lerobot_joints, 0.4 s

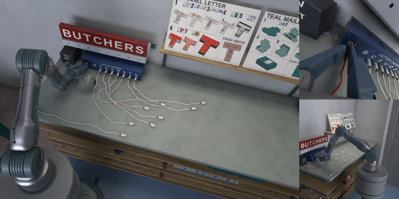R joints -6 55 106 27 -51 151, 768 -14 43, 89 -27 -37, -15 -94 31, 10. Torso joints 167. Base. Camera -259 -477 1255, 57 1 -82, 12 -99 7
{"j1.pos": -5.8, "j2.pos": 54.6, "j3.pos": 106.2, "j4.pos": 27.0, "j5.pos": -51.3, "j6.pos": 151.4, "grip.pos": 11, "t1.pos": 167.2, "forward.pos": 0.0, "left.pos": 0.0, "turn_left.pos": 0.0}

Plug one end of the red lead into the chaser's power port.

{"j1.pos": -5.4, "j2.pos": 55.6, "j3.pos": 103.7, "j4.pos": 27.0, "j5.pos": -50.2, "j6.pos": 150.8, "grip.pos": 0, "t1.pos": 167.2, "forward.pos": 0.1, "left.pos": -0.1, "turn_left.pos": 0.0}
